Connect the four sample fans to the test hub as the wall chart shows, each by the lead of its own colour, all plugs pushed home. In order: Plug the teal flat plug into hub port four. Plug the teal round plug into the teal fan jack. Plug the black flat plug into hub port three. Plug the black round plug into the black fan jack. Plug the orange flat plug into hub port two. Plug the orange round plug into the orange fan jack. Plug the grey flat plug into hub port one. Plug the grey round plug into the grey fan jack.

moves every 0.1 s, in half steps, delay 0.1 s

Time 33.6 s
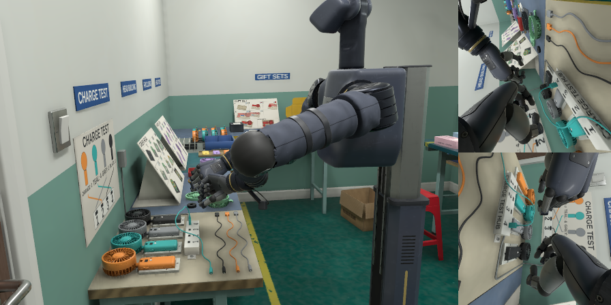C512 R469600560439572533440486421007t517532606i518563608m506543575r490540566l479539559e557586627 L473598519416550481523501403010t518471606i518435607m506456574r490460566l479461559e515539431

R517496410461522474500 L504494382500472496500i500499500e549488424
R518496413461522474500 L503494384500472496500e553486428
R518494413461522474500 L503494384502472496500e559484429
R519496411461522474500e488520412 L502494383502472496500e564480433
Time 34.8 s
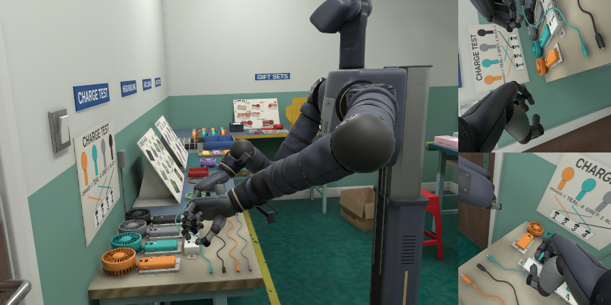C512 R483601499496595468403488478007t517532606i518563608m506543575r490540566l479539559e544594584 L476594445443558442572500430012t517472606i518434607m506456574r490460566l479461559e556528394

R508548446473514482500
R504558455478512487500 L500498500
R504562460481510489500e516506490 L499498502
R503554470487508491500e501500503
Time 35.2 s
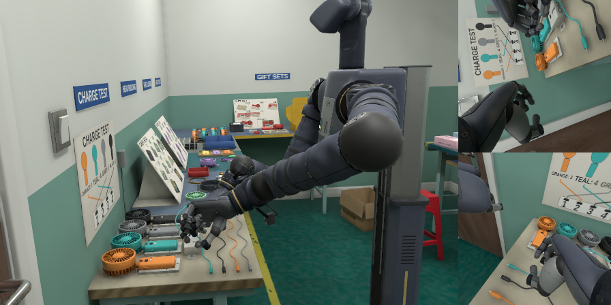C512 R485612488503587452401498488007t517532606i518563608m506543575r490540566l479539559e550597578 L476594444444558441573500431012t517472606i518434607m506456574r490460566l479461559e556527394

R500538482492506494500
R501522489495504497500
hold
hold
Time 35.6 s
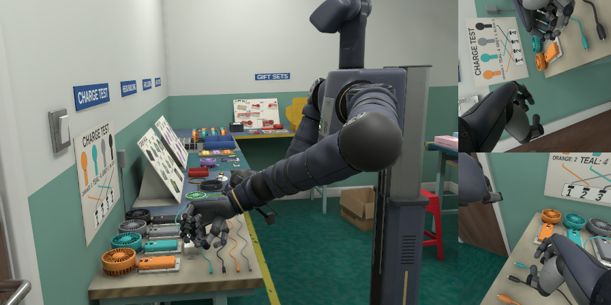C512 R485618485504585448400500492007t517532606i518563608m506543575r490540566l479539559e552597577 L476594444444558441573500431012t517472606i518434607m506456574r490460566l479461559e556527394

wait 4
R502500501
hold
hold
R500500500
R500508491500500496500e484492501
